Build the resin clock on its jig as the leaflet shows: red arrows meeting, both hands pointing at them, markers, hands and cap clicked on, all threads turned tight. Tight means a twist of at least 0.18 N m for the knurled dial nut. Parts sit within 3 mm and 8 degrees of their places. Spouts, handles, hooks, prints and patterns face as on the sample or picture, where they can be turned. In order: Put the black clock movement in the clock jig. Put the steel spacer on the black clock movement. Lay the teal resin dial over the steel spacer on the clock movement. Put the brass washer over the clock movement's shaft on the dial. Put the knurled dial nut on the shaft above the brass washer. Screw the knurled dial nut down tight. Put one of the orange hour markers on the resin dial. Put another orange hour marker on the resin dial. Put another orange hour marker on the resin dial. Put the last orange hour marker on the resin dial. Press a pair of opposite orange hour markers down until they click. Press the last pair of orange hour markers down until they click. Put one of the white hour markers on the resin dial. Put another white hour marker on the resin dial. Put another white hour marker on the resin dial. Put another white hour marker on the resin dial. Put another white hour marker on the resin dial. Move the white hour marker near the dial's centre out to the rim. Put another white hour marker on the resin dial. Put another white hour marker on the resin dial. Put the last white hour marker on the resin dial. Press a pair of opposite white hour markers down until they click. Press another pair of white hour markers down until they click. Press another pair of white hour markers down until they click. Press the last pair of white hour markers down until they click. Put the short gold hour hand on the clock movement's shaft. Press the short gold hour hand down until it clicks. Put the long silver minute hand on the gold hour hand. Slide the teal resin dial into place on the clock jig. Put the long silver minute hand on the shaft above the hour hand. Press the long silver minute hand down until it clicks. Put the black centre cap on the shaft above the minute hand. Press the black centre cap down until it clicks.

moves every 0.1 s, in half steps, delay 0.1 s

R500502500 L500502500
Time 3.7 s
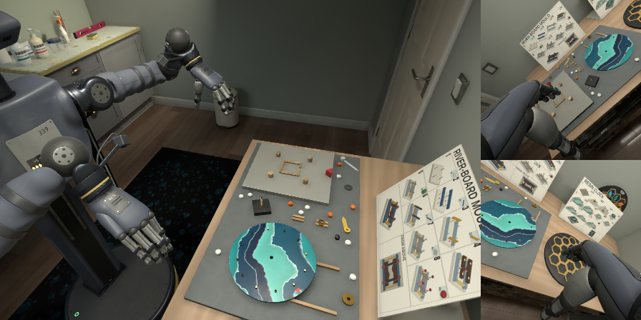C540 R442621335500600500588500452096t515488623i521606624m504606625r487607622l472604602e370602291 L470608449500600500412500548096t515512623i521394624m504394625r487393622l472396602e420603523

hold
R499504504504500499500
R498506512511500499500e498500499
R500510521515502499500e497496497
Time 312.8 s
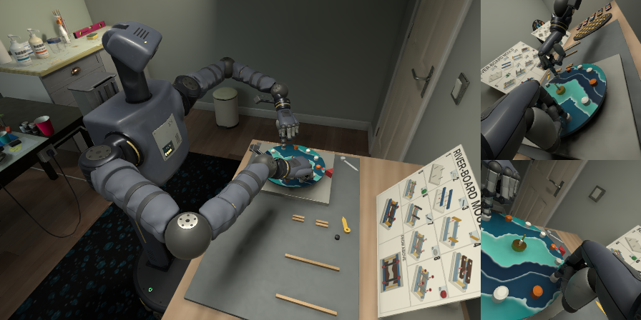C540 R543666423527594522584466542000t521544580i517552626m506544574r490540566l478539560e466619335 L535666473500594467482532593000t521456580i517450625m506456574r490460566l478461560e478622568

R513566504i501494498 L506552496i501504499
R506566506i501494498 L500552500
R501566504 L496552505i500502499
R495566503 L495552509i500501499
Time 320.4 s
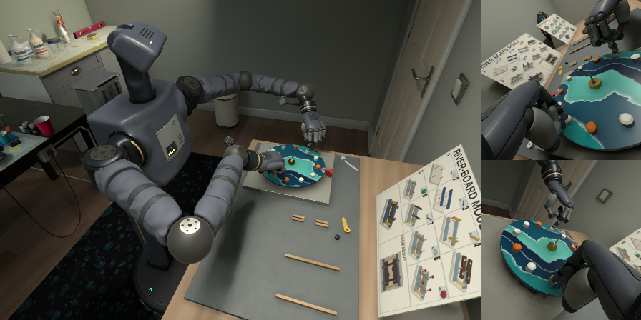C540 R521665431523595520586470542000t521544580i519538620m506544574r490540566l478539560e465620333 L558665464498595469482530594000t521456580i518453624m506456574r490460566l478461560e496633554

R486482518i499505503 L503480484i499499501
R478492537i499504502e521494526 L515494467i500498501
R471502552i500503501e528502532 L524506451
R473510546i500502501e525508533 L523512455
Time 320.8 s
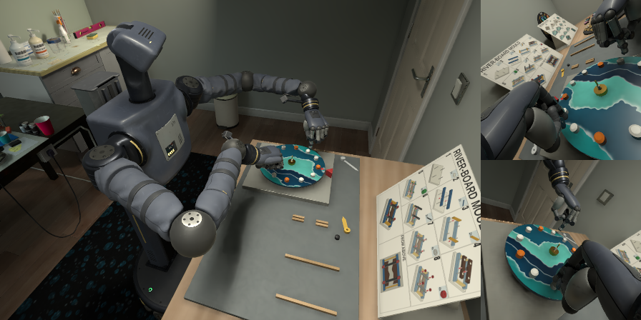C540 R518662437522595520586471542000t521544580i518543623m506544574r490540566l478539560e469617339 L561662459498595470482529594000t521456580i517453624m506456574r490460566l478461560e501633548

R480512529i500502501 L512512470i500501500
R487510515 L502508486i500502500
Ri499502501 Li500501500
R497504501i499502501 Li500499500
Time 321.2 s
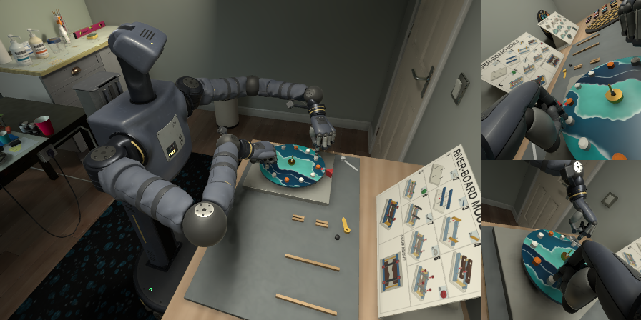C540 R514663442522595520586471542000t521544580i518546624m506544574r490540566l478539560e472618342 L564663453498595470482529594000t521456580i518453624m506456574r490460566l478461560e503635545

hold
hold
hold
R499506502501500498500 L498504499i499498501
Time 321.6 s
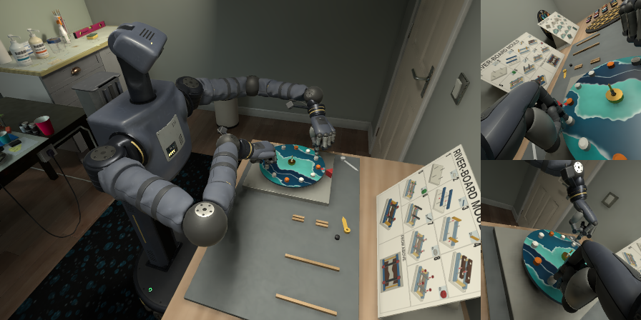C540 R515663442522595520586471542000t521544580i517548624m506544574r490540566l478539560e472618342 L564663453498595470482529594000t521456580i518454624m506456574r490460566l478461560e503635545

R501510504 L500508500
R501514504 L500512500
R499518502 L497516501e505500491
R498524499 L497522501501500498500e506504489
